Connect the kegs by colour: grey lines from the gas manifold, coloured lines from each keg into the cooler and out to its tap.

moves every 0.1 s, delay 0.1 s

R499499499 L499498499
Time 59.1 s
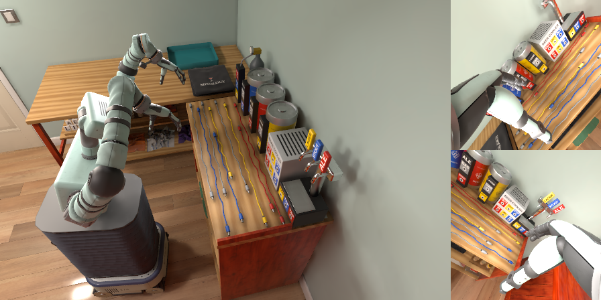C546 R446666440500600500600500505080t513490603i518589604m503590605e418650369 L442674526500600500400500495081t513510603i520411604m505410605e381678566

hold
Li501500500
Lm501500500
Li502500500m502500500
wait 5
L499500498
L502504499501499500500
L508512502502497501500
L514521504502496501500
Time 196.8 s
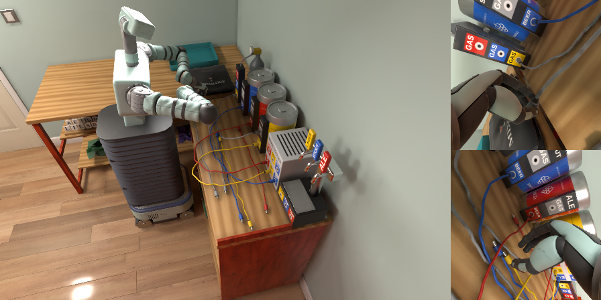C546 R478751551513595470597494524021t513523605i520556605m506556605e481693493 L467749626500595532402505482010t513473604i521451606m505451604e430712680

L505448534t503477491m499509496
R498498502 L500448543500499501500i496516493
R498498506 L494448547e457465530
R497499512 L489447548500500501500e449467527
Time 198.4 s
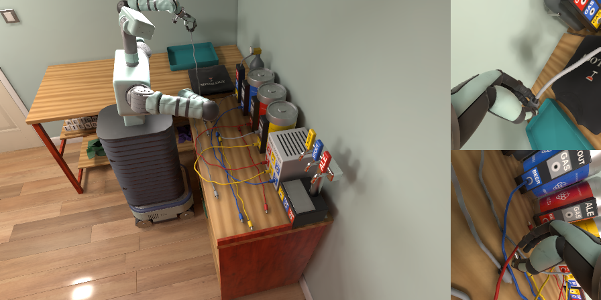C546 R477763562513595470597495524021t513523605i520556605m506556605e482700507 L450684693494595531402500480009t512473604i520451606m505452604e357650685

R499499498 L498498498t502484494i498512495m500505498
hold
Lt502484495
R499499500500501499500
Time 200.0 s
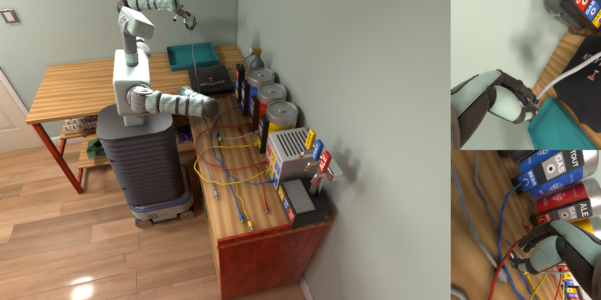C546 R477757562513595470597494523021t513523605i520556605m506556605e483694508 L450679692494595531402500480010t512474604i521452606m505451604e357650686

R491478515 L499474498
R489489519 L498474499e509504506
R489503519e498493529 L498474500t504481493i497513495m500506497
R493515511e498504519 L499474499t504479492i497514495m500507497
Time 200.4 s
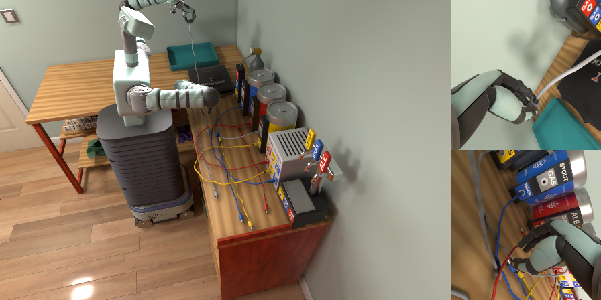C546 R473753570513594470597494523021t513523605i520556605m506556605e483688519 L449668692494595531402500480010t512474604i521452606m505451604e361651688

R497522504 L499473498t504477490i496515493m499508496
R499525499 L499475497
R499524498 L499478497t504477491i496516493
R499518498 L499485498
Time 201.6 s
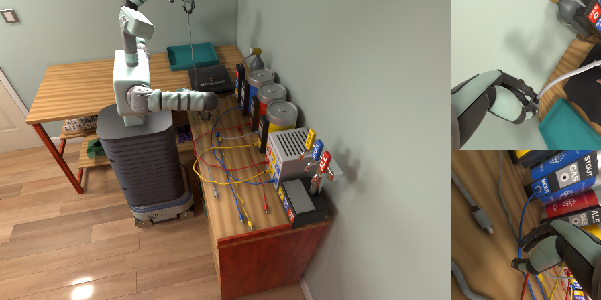C546 R472767571513595470597494523021t513523605i520556605m506556605e482698521 L450657692494595531402500481009t513474604i524453606m505451604e364646685

hold
hold
Lt506477491i491515493m500510495
hold
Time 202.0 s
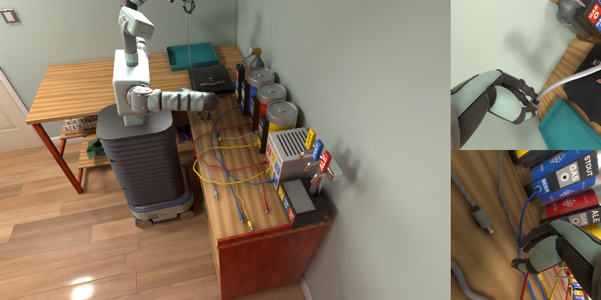C546 R472767571513595470597494523021t513523605i520556605m506556605e482698521 L450657692494595531402500481008t512474604i525455605m506450605e364646685

hold
Li491516492
Lt507476490
hold
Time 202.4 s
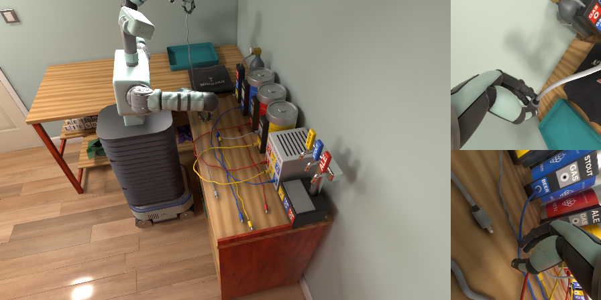C546 R472767571513595470597494523021t513523605i520556605m506556605e482698521 L450657692494595531402500480009t512474604i521453606m506452604e364646685

Li495516492m499509496
hold
Li497516493m499507497
Lt504476490i499515494
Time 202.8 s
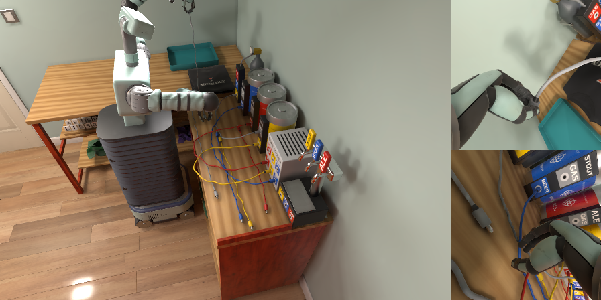C546 R472767571513595470597494523021t513523605i520556605m506556605e482698521 L450657692494595531402500481009t515474604i518451606m506453604e364646685

hold
hold
Lt501477491i499517493
hold
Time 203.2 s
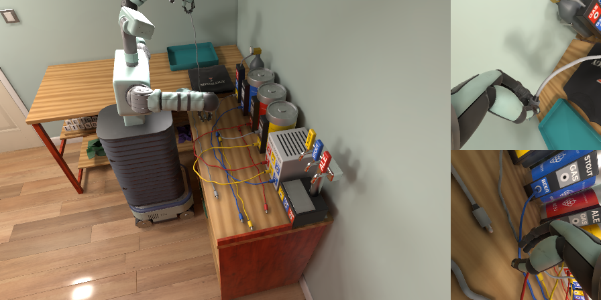C546 R472767571513595470597494523021t513523605i520556605m506556605e482698521 L450657692494595531402500481009t516473604i518450606m506453604e364646685

hold
hold
hold
hold
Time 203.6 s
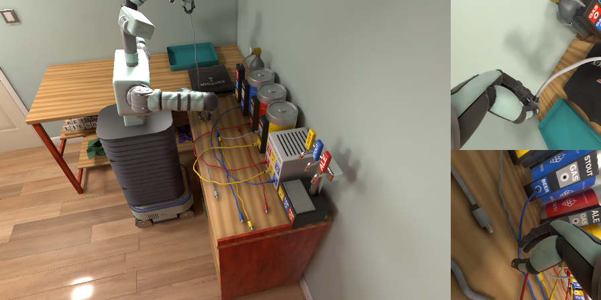C546 R472767571513595470597494523021t513523605i520556605m506556605e482698521 L450657692494595531402500480009t514473604i519451606m506452604e364646685

Lt501477491
hold
hold
hold
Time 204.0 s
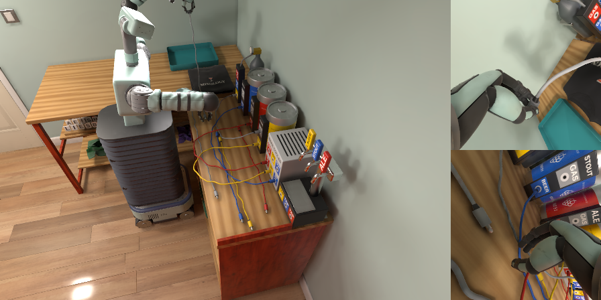C546 R472767571513595470597494523021t513523605i520556605m506556605e482698521 L450657692494595531402500481009t513473604i519451606m506452604e364646685

hold
hold
hold
hold
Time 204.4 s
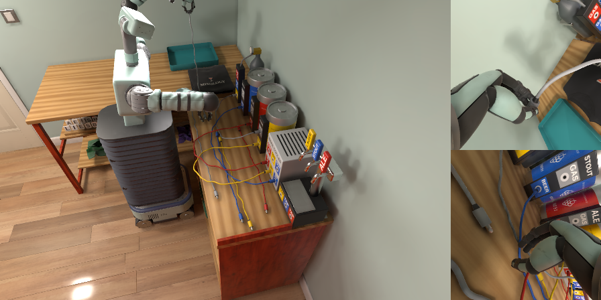C546 R472767571513595470597494523021t513523605i520556605m506556605e482698521 L450657692494595531402500481009t513473604i519451606m506452604e364646685

hold
hold
Lt502478491m499508496
R500498499
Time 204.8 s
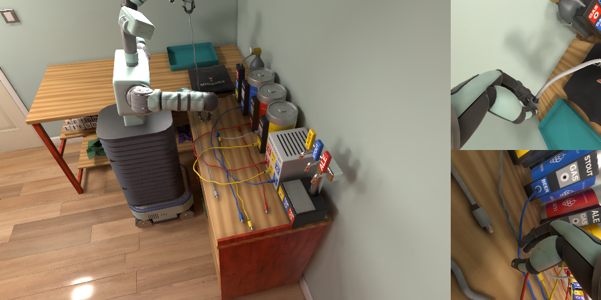C546 R472767571513595470597494523021t513523605i520556605m506556605e482698521 L450657692494595531402500481009t512473604i519451606m505452604e364646685

R500494499
R499489499
R498485501
R498483506501500500500e500490505
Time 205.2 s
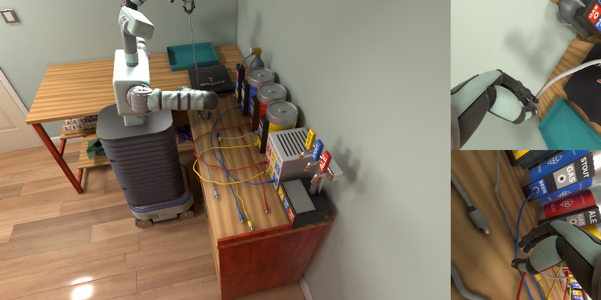C546 R472763571513595470597494523021t513523605i520556605m506556605e482695522 L450657692494595531402500480009t512473604i519451606m505452604e364646685

R496484518501501500500e498492516
R494487530501502500500e495494527
R494492535501502500500e492498532
R494497533501502500500e491504528
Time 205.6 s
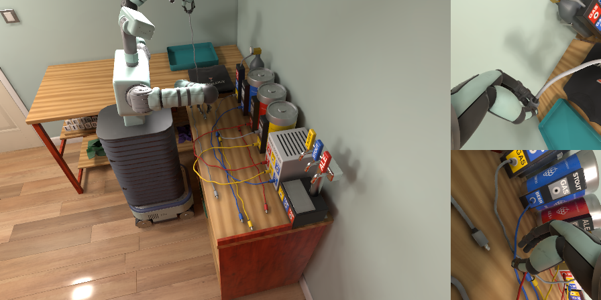C546 R471758583512595471598494521021t513523605i520556605m506556605e481692532 L450657692494595531402500480009t512473604i519451606m505452604e364646685

R495504523e493509519
R497509513
R498513504501500500500
R499515500
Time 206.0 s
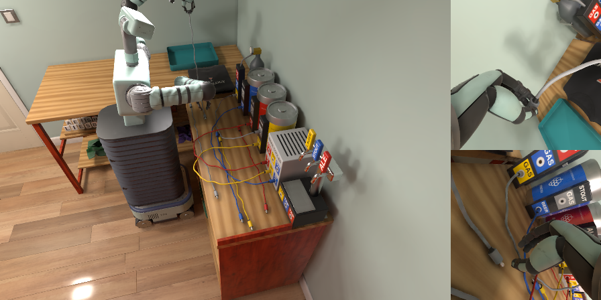C546 R470762591512595471598494519021t513523605i520556605m506556605e478696539 L450657692494595531402500481009t512473604i519451606m505452604e364646685

R499513499
R499509499
hold
hold
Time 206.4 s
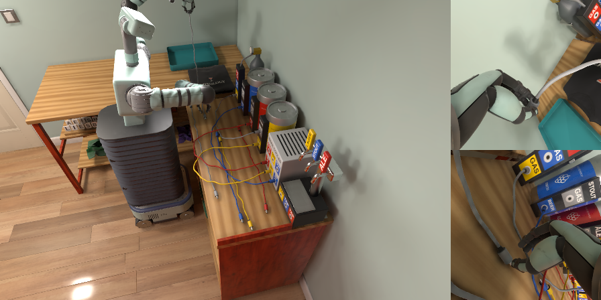C546 R469767591512595472598494519021t513523605i520556605m506556605e477700539 L450657692494595531402500480009t512473604i519451606m505452604e364646685

hold
hold
hold
R500501500
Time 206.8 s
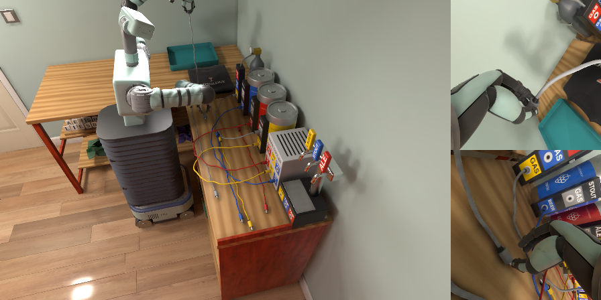C546 R469767591512595472598494520021t513523605i520556605m506556605e477700538 L450657692494595531402500481009t512473604i519451606m505452604e364646685

R500503501500501500500 Lt501478491i499516494
R499508502
R499513502499501500500
R498515500 Li495514494m499511495
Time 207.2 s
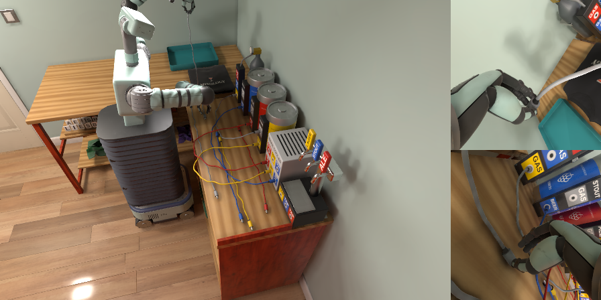C546 R470771592511595471598494518021t513523605i520556605m506556605e476703540 L450657692494595531402500480007t508472603i523454606m505450605e364646685

R499514499 Lt506479491i494512494m499511494
R499510499e497513498
R499504499 Lt508479492
hold
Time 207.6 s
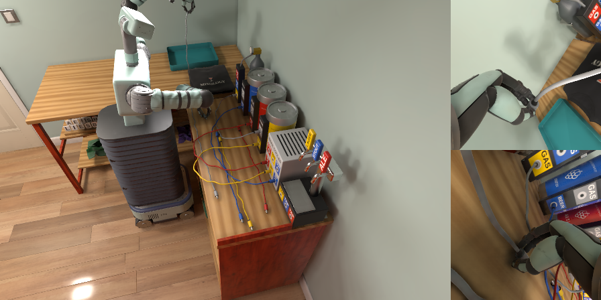C546 R469775592511595470598494518021t512523605i520556605m506556605e475708540 L449657692494595531402500481008t508472603i519452606m505451604e364646685

hold
hold
Rt501500500
hold
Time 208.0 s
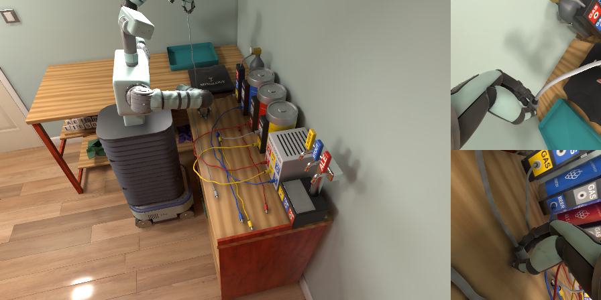C546 R469775592511595471598494518020t512523605i520556605m506556605e475708540 L449657692494595531402500481009t510473604i519452606m505451604e364646685

Ri501499500
hold
hold
Lt507478491
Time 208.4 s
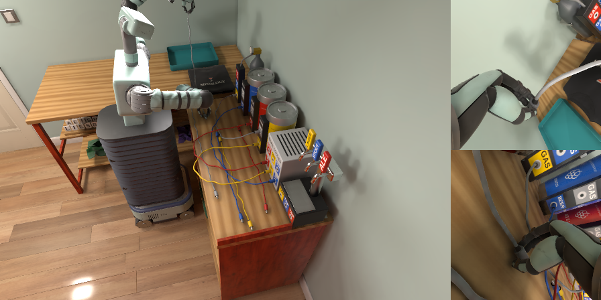C546 R470775592511595471598494518021t512523605i520556605m506556605e475708540 L449657692494595531402500480009t510473604i519452606m505451604e364646685

hold
Ri500499500
hold
Rt501501499
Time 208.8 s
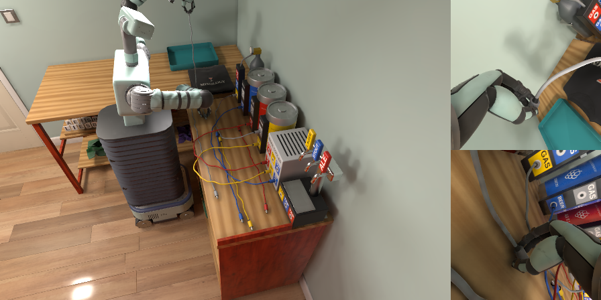C546 R470775592511595471598494518021t512523605i520556605m506556605e475708540 L449657692494595531402500481009t513473604i519451606m505452604e364646685

R499501498502500500500
R499500498503500501500 Lt503478491i498516494m500508496
R498499498504500502500
R498499498504500501500t500500501
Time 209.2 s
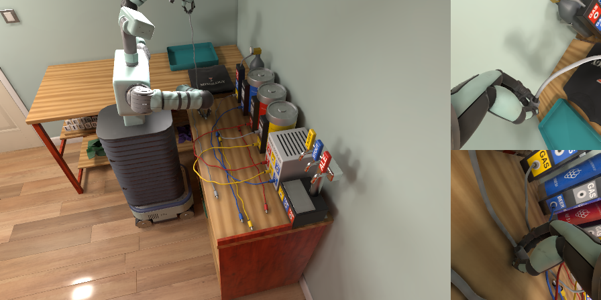C546 R469775592510596475598494518019t513524604i520556605m506556605e476708538 L450657692494595531402500481009t513473604i519451606m505452604e364646685

R499499498503500501500
hold
Rt500499500
R499499499i500501500
